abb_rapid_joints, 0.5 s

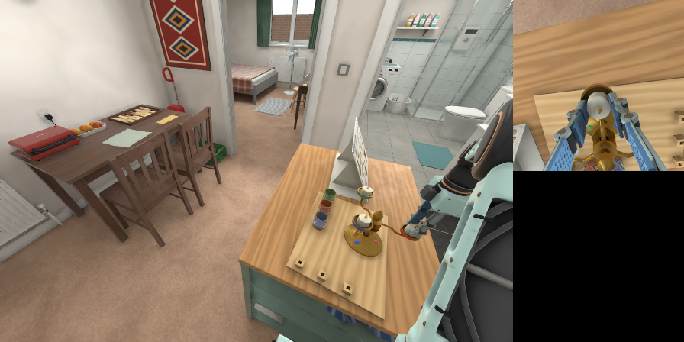R joints 4 35 -19 88 14 60 60, 547 -156 978, 0 3 -100, -100 -5 0, 34. Torso joints 361. Base. Camera -2 171 1509, 71 33 -63, 42 -91 0
MoveAbsJ [4.3,35.2,-18.9,88.2,14.0,59.6,59.6], vmax, fine, tool0;
g_MoveTo 33.7;
Set_torso [361.2];
Set_base [0.0,0.0,0.0];

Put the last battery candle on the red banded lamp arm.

MoveAbsJ [4.3,35.4,-18.9,88.5,14.2,59.0,59.5], vmax, fine, tool0;
g_MoveTo 51.9;
Set_base [-0.1,-0.1,0.0];
